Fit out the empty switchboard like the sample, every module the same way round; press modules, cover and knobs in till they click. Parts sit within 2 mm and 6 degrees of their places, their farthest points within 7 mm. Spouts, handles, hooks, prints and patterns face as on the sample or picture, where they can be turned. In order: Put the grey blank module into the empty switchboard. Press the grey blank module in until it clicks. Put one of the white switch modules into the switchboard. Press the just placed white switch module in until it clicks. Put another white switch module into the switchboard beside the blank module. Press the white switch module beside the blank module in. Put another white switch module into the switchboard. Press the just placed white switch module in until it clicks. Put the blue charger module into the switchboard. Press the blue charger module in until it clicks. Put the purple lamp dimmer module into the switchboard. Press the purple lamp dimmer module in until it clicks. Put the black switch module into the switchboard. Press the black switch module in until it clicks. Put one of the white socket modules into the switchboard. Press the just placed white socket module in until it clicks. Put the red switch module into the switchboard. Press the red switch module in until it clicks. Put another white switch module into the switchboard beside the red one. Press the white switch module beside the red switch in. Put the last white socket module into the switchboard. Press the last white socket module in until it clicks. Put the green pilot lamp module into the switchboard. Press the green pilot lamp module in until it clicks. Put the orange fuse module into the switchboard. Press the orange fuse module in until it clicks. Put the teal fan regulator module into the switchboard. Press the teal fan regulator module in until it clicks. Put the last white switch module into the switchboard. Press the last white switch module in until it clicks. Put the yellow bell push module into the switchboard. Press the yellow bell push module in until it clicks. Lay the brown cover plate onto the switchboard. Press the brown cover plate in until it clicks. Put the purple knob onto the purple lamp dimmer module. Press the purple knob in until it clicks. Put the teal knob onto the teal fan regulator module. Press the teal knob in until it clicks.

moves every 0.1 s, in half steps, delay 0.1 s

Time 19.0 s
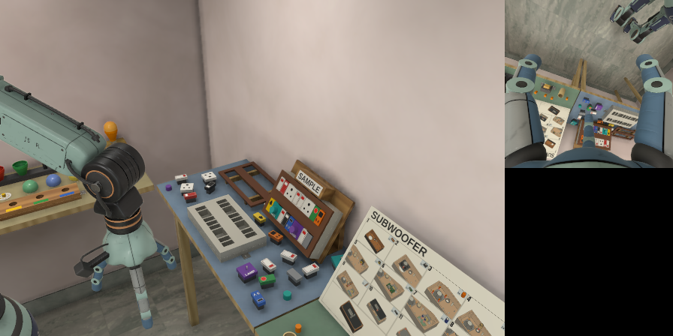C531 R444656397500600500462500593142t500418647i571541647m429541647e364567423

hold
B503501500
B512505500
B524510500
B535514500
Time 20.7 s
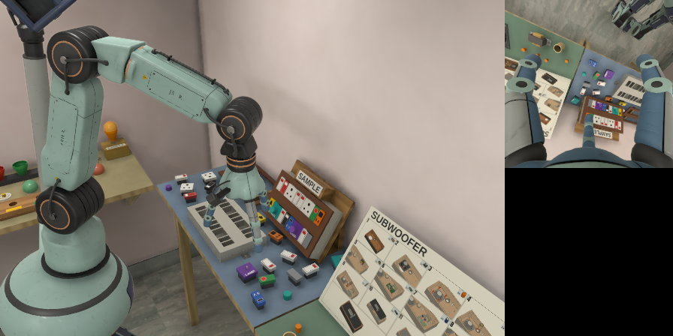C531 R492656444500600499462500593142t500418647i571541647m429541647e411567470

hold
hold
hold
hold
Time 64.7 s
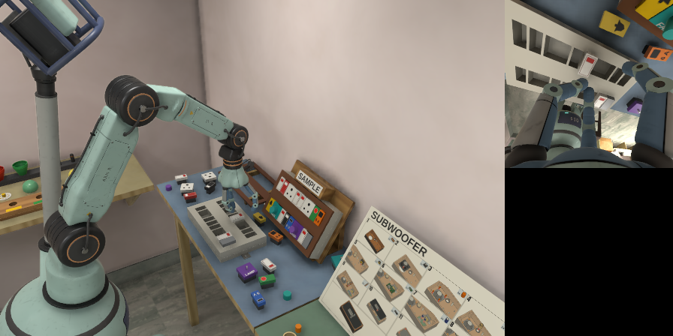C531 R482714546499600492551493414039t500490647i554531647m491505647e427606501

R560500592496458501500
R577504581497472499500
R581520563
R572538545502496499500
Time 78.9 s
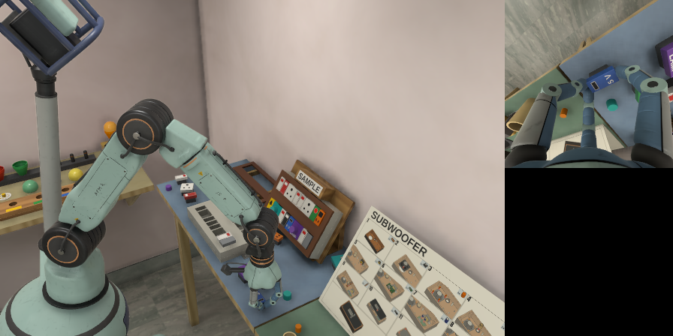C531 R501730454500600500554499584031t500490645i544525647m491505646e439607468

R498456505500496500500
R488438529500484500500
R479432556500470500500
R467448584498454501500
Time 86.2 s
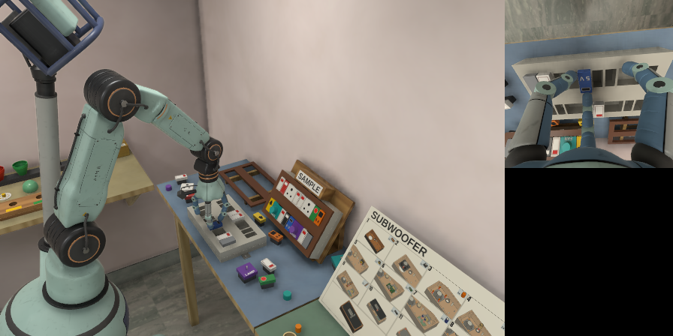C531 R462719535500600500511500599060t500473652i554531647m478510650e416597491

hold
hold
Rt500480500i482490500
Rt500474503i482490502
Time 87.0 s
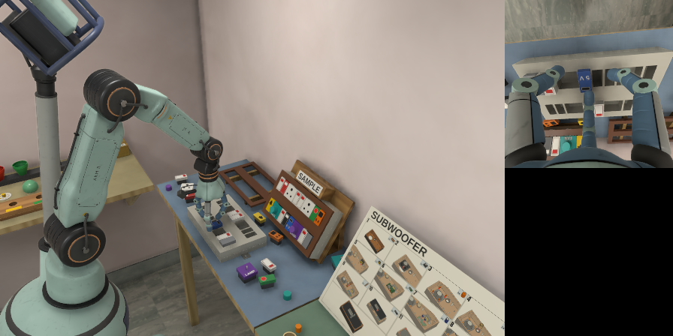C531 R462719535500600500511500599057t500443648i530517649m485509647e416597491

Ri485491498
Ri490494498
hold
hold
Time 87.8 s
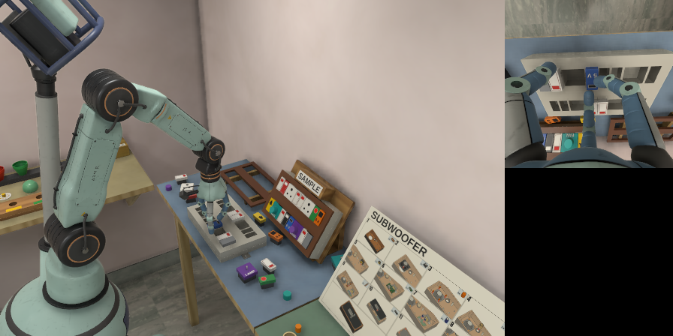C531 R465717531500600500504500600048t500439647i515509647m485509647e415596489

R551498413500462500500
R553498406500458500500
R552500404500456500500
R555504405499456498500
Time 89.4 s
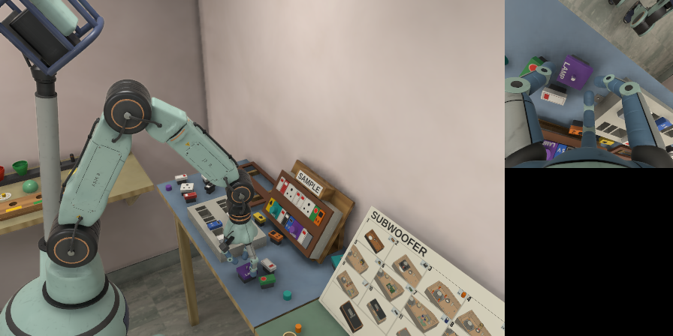C531 R487727492500600500446500584048t500439647i515509647m485509647e427600481

R498516501
hold
hold
hold
Rt500514500i493496500m507496500
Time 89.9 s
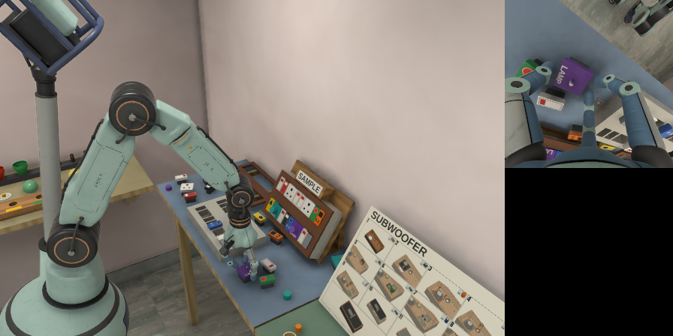C531 R487729492500600500446500584048t500439647i515509647m485509647e429602482

R500500500500498500500
hold
Rt500507499i496497499
Rt500511499i495496498m505496498
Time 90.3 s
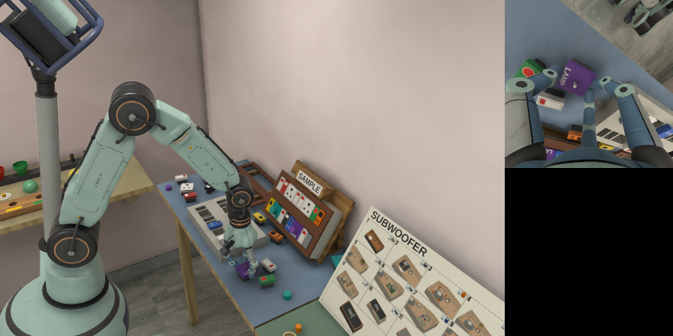C531 R487729492500600500446500584035t500449647i510507648m490507648e429602482

Rt500514498i493494497m506494497
Rt500516497i492492496m507492495
Rt500518496i491490494m508491493
R500500500t500520496i491488492m508489492
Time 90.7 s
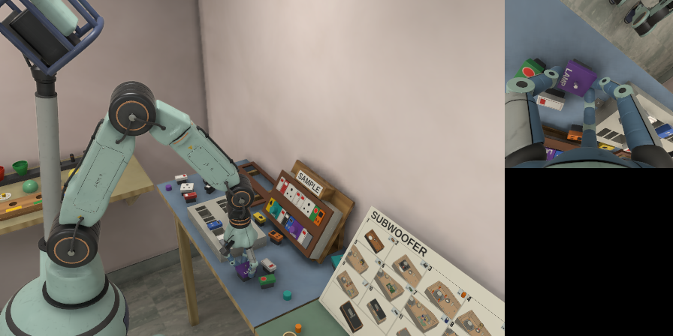C531 R487729492500600500446500584032t500451646i509507648m490507648e429602482

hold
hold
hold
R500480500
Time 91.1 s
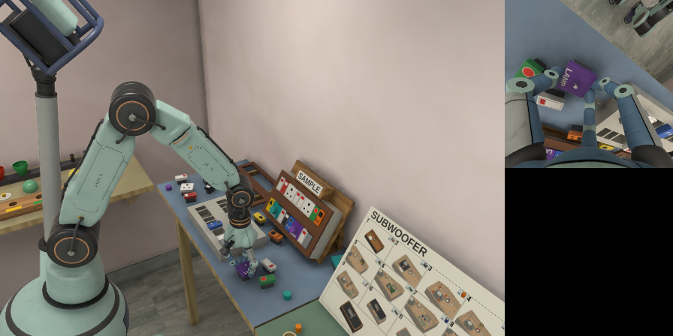C531 R487729492500600500446500584031t500452646i508507647m491507646e429602482

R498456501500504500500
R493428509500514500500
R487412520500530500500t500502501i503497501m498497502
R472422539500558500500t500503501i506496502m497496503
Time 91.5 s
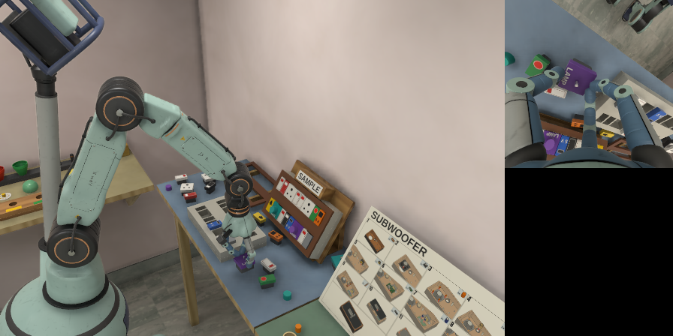C531 R486718493500600500452500588028t500452646i506507646m493507645e423598481

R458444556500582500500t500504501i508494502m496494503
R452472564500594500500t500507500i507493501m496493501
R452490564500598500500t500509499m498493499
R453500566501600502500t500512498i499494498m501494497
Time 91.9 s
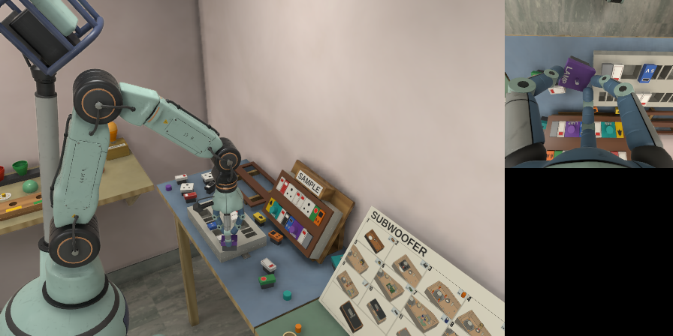C531 R477708505501600499510501599035t500450647i513504649m489505649e412593480

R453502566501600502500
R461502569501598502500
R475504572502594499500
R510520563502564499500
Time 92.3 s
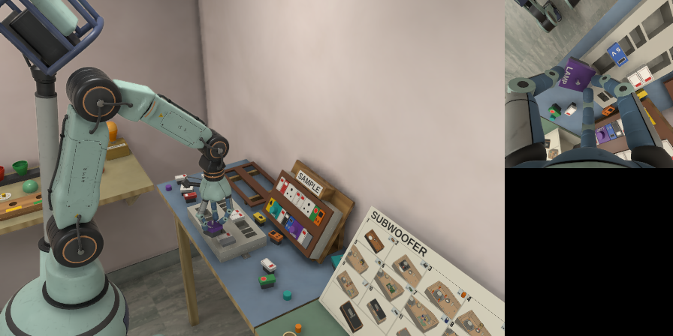C531 R468708522500600499579500561034t500451647i513505649m489505649e410593483

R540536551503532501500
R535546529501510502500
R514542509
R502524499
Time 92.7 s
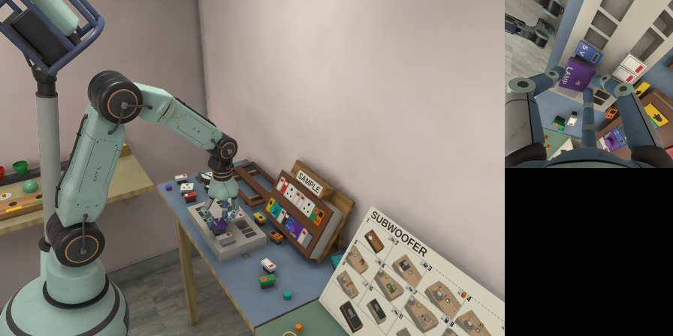C531 R473716529499600499587501549034t500451647i513505649m489506649e418597489

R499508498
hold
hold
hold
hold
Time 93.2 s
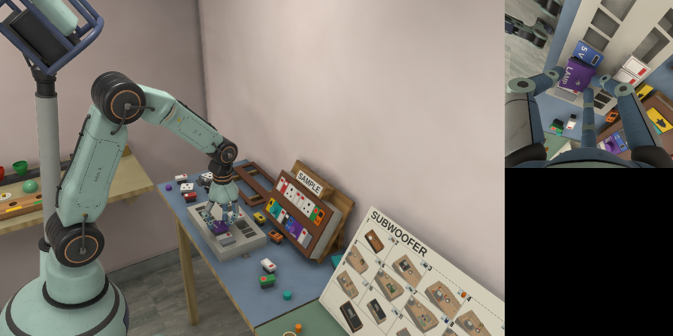C531 R473718529500600500587500549034t500451647i513505649m489506648e420598490

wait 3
R500500500500502500500
R501502497497504499500
R503506497495506498500
R503508497496504500500
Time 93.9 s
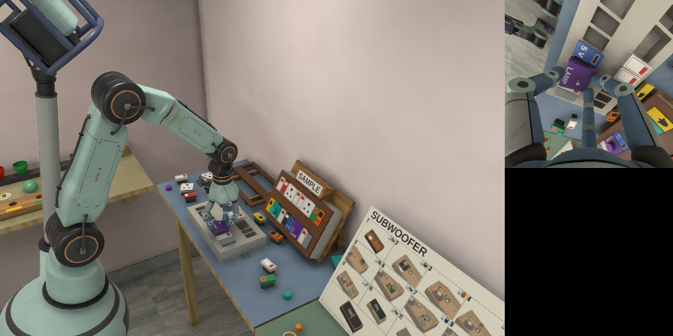C531 R474718528500600499588500547034t500452647i513505649m489506648e420598490

R501510497
R499510498
R499498498t500501500i493499497m502498498
Rt500502500i491499496m504496496
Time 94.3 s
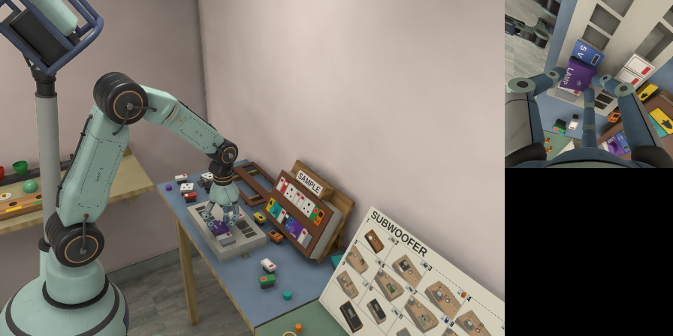C531 R474719528500600497589501546034t500453646i514506649m490507648e421599491

Rm505495495
Rt500505500i495499497m506493494
Rt500507500i496499498m505492495
Rt500510500m505490496
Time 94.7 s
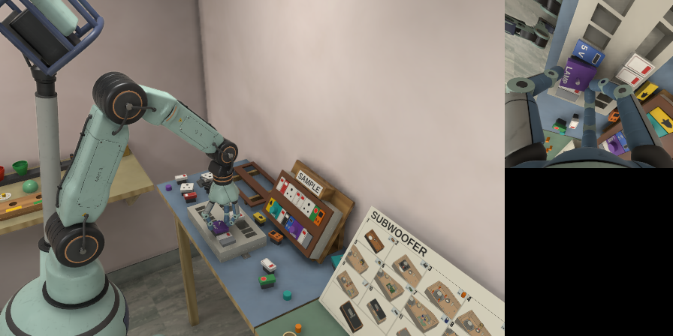C531 R474719528500600497589501546028t500452647i506507646m493503644e420599491

R500496500
R500488500
R500486500
R500496500
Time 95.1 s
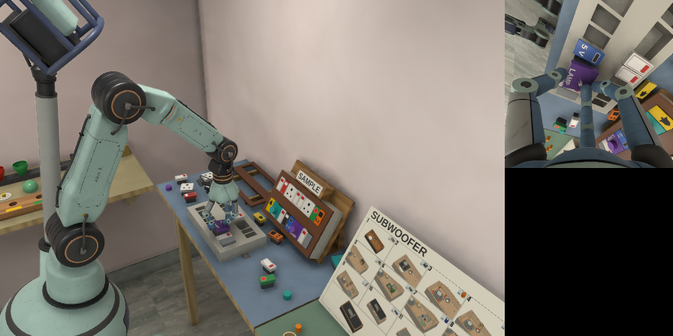C531 R474717528500600497589501546024t500456647i505510646m497497642e420598490

R502504499
hold
hold
hold
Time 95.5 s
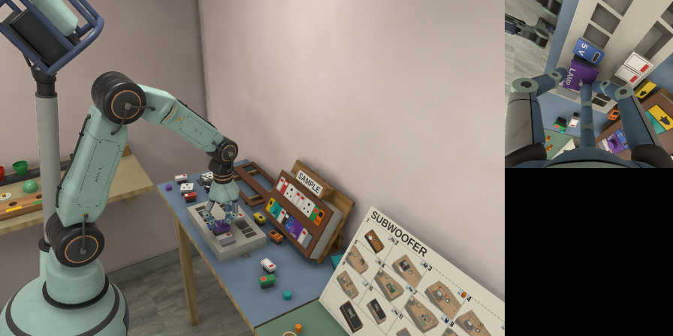C531 R474717528500600497589501546024t500456647i505510646m497497642e420598490

hold
hold
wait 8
R499478498
R497454493
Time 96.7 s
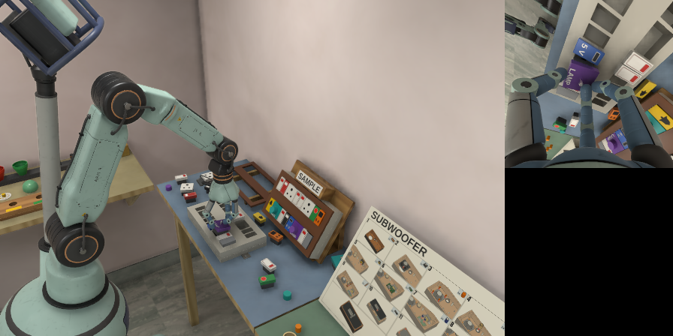C531 R474717528500600497589501546024t500456647i505510646m497497642e420598490

R494440474502502495500
R493442451505502491500
R493460428506502489500
R496482415506502487500
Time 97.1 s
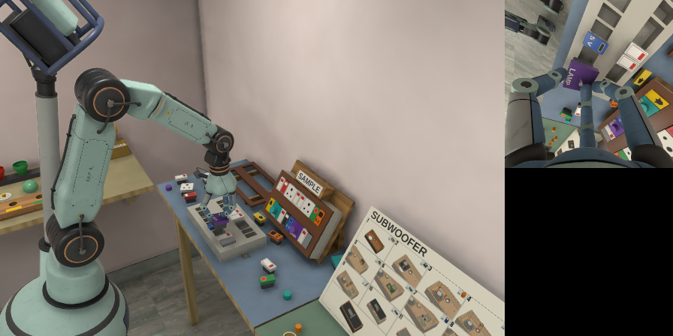C531 R473706523503600499589497545024t500456647i505510646m497497642e411594483

R517498418507504484500
R539504426508504482500
R556516441507502484500
R560534457504502488500
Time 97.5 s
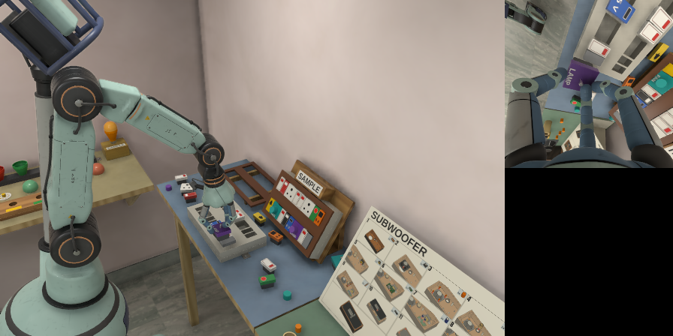C531 R478704504517598506589482542024t500456647i505510646m497497642e403591477

R549560472503502490500
R528576484501502493500
R512572493
R504554499
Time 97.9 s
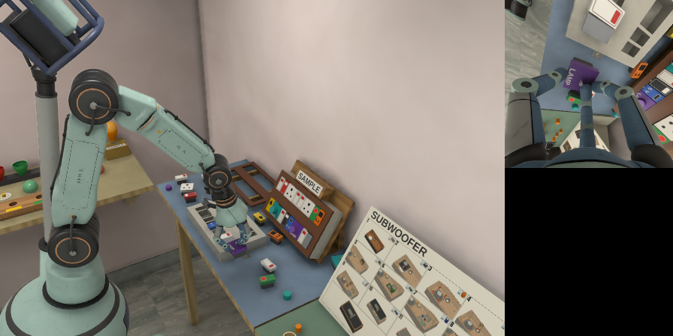C531 R487716498522597508588477541024t500456647i505510646m497497642e412593479

R500530500
hold
hold
hold
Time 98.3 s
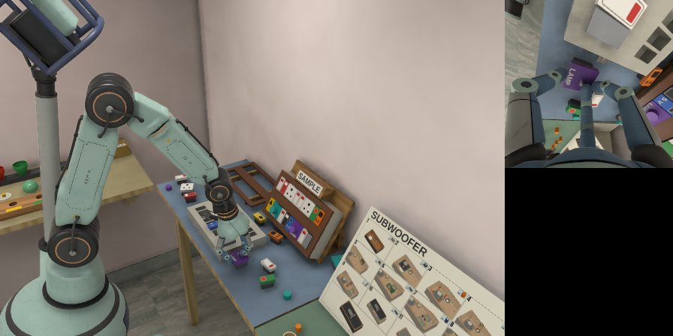C531 R487723498522597508588476541024t500456647i505510646m497497642e418596480

R500502500
R501506502501498497500
R501508502
R500508500
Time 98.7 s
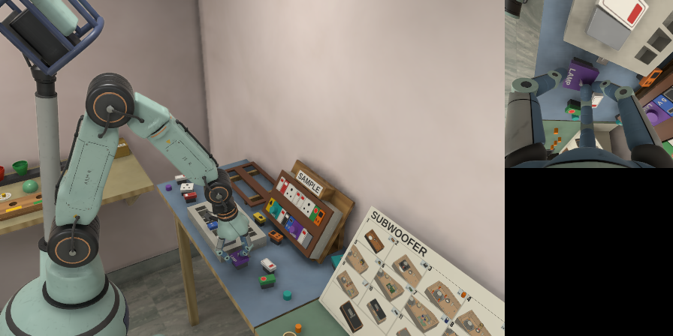C531 R487724498524597508588475541024t500456647i505510646m497497642e418596480

R500508500
R500506500
R500506500
R500506500
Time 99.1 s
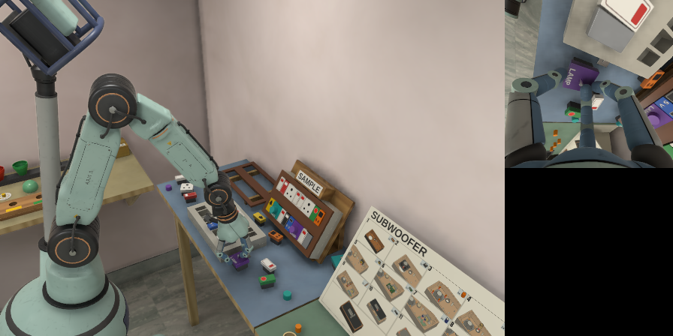C531 R487725498524597508588475541024t500456647i505510646m497497642e419596481

R500506500
R500506500
R500506500
R500500500
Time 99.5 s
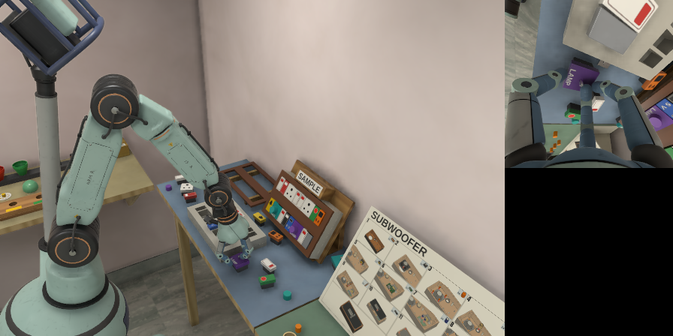C531 R488727498524597508588475541024t500457647i505511646m497497642e421597481

hold
hold
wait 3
Rt500494500i503500500m498506504
Rt500475499i510506499m488512505
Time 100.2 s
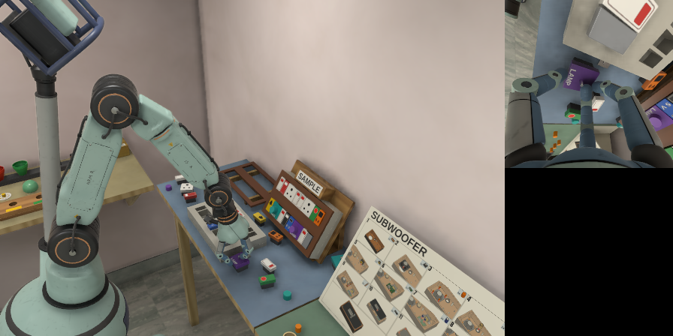C531 R487727498524597508588475541024t500456647i505511646m497497642e420597481

Rt500467495
Rt500479497i509504500
Rt500499500i504497501
Rt500510502i501494501
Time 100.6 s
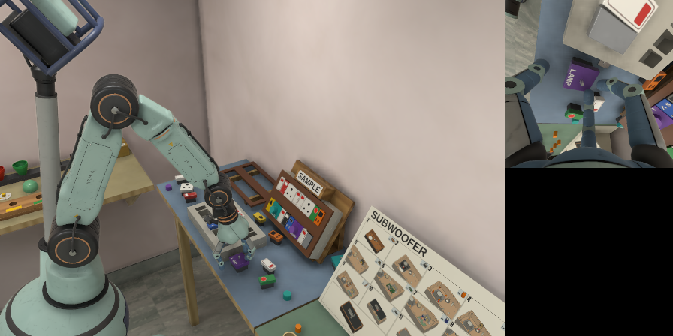C531 R487727498524597508588475541057t500427644i514516645m486508647e420597481

hold
Rt500506501
Ri499498501
hold
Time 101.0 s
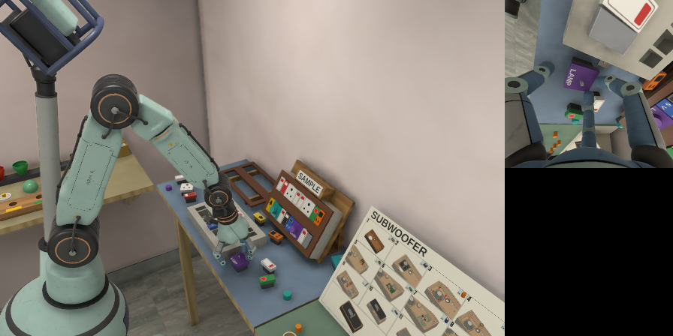C531 R487727498524597508588475541050t500437646i515510646m485509647e420597481

Ri500499500
hold
Ri500498499
R498496501i500499500
R498492501
R500484500i500501500
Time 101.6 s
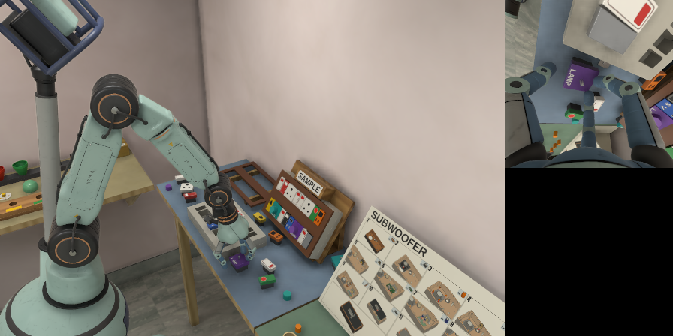C531 R487726498524597508588475541048t500439647i515508646m485509647e420597481

R500478500
R500474500
R500476500
R502486499
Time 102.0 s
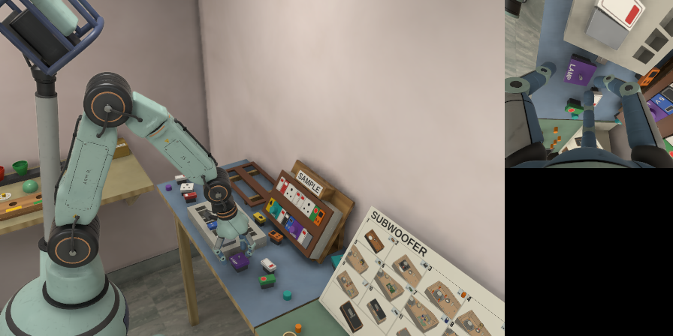C531 R487721498524597508588475541048t500439647i515509646m485509647e416595480

R500494500
hold
hold
R506492504497498508500
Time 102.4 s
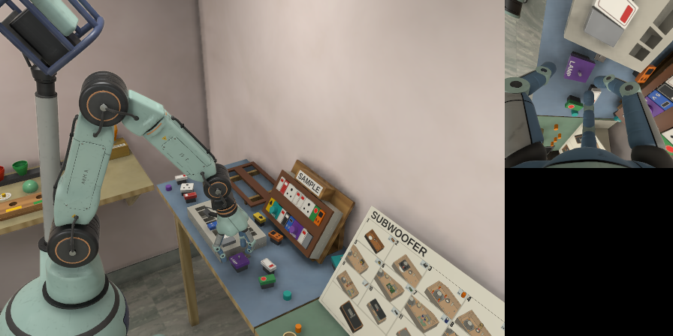C531 R487720498524597508588475541048t500439647i515509646m485509647e415595480

R509484507493496516500
R514492509489492526500
R519508510487490533500
R516524507491492525500
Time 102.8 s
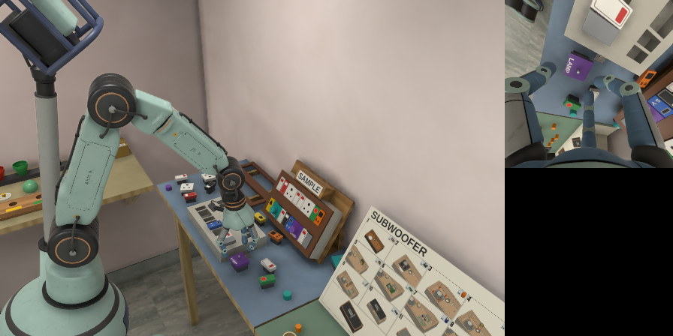C531 R489718500509600503588490546048t500439647i515509646m485509647e419596481

R508532503494496513500
R501522502
hold
R500500500500500500500
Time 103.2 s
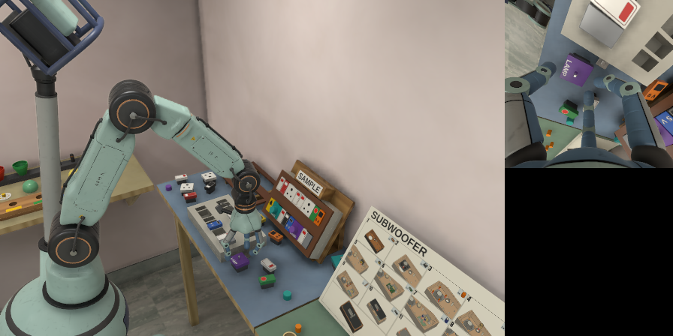C531 R490723500500600499587500549048t500439647i515509646m485509647e428601484

hold
R500502500
R498512501500496500500
R499524503502494499500
R501530502
R500528500500498500500
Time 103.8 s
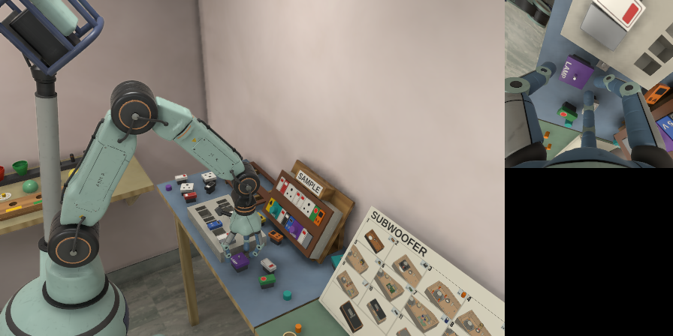C531 R490726500500600500586500551048t500439647i515509646m485509647e430602484

R500516500
hold
hold
Rt500513500i494496500m507496500
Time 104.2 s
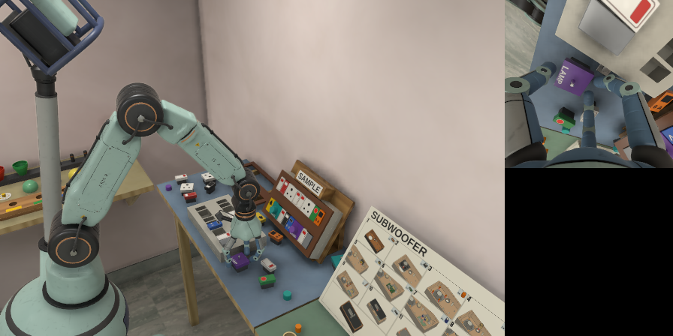C531 R490730500500600500586500552048t500439647i515509646m485509647e432604485

hold
hold
Rt500505500i496498500m504498499
Rt500507499i494497499m505496498
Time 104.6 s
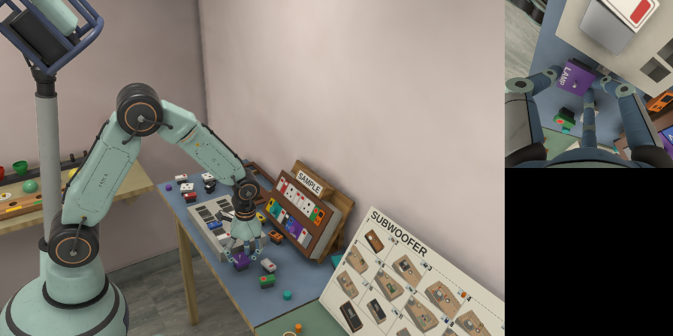C531 R490730500500600500586500552035t500448647i511507647m490506648e432604485

Rt500510499i492495498m506495497
Rt500512499i492494497m507494496
Rt500513498i493492495m507493494
Rt500514498i494491494m508491494
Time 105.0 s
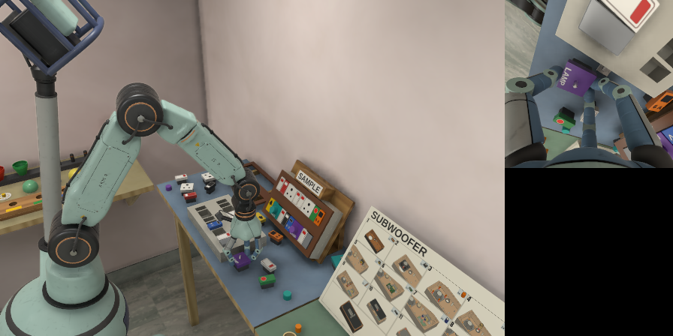C531 R490730500500600500586500552031t500450647i508506648m491506647e432604485

Rt500515498i496491494m508490493
hold
hold
R498480501
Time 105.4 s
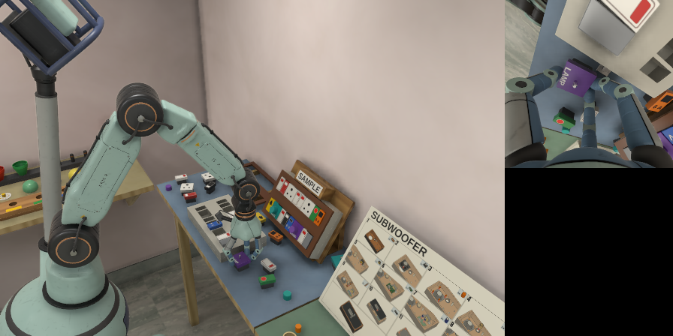C531 R490730500500600500586500552031t500450647i509506646m492506646e432604485

R497456503
R485432512
R467422526500502500500
R444434548
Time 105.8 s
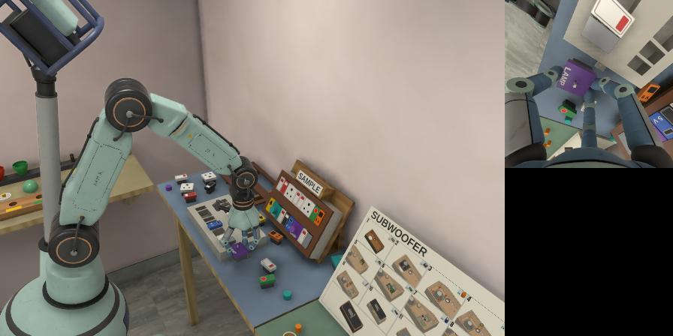C531 R488719502500600500586500551031t500450647i509506646m492506646e426600484

R425458565501504502500
R416480576
R426496579501504502500
R470508576
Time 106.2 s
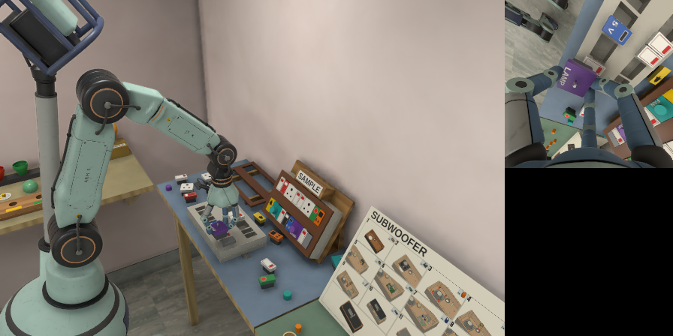C531 R470711519500600500587500549031t500450647i509506646m492506646e412594483

R514516568
R524528544
R514534518500500500500
R506524504
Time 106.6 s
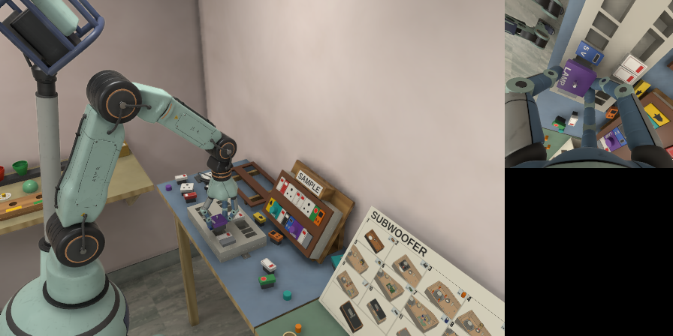C531 R473716529500600500588501548031t500450647i509506646m492506646e419598489

hold
hold
hold
R499500498
R499504498503504503500
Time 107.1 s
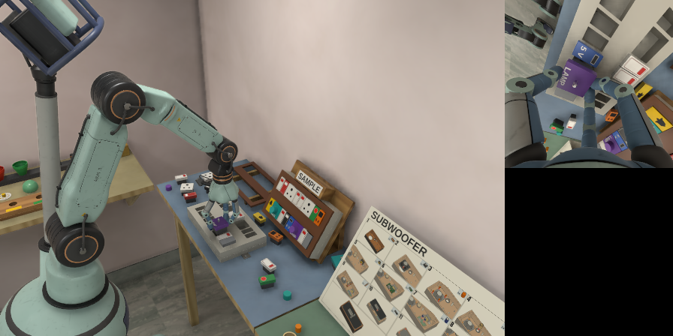C531 R473717529500600500588500548031t500450647i509506646m492506646e420598490

R499508498506506504500
R501510497
R501510497
R500508500
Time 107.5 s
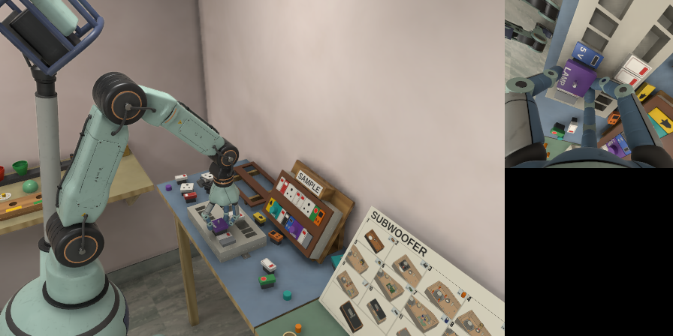C531 R473719528498600502589501546031t500450647i509506646m492506646e420599490

R500508500
hold
hold
Rt500502500i499499500m498498501
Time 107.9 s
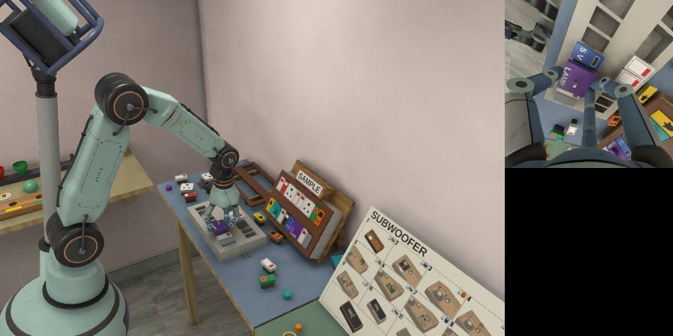C531 R473721528498600502589501546031t500450647i509506646m493506646e421599490

Rt500504500i499498501m497497502
R498502501t500505500i499497501m496496502
R498514501t500507500i498495500m497494501
R498526501t500509500i498493498m499492500
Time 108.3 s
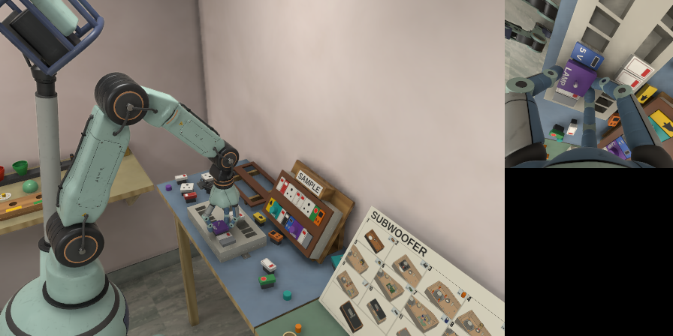C531 R473721529498600502589500546033t500450647i509507648m490507648e421599490

R500518500t500510499i498492496m500491498
R500506500
R497502499
Rt500503500i502498500m503498497
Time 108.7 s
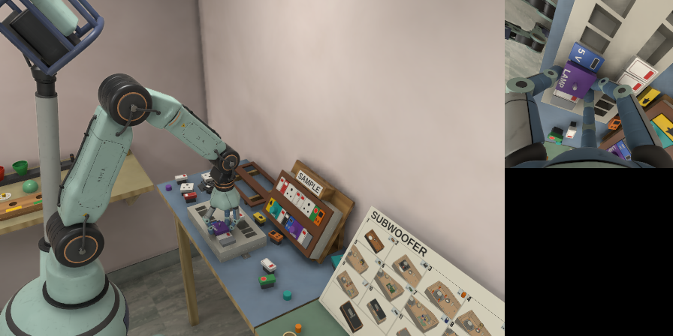C531 R474723529498600502589501546032t500449647i508506647m490506648e423600491

R498502501t500505499m504498495
Rt500507499i503497500
Rt500509498i503496499m504495495
R500500500502502499500t500511499i502494499m504494497
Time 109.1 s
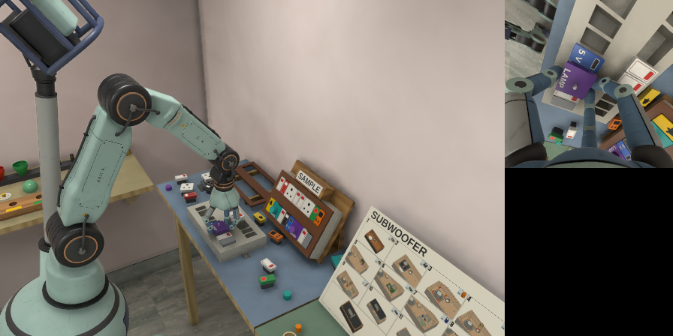C531 R473723529498600502589501546032t500449646i509506647m491507645e423600491

R500496500504502499500t500512499i502493499m504492498
R498496501504500499500
hold
Rt500502501i498499500m498498502
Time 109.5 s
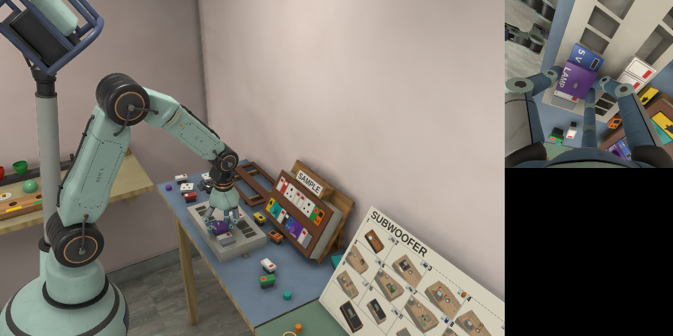C531 R473722529499600504589499546032t500450646i510506647m493506646e422599490

Rt500504501i496498500m497497502
Rt500506500i495497499m497496502
Rt500508500m498494501
R499500498t500510498i496494497m499492499
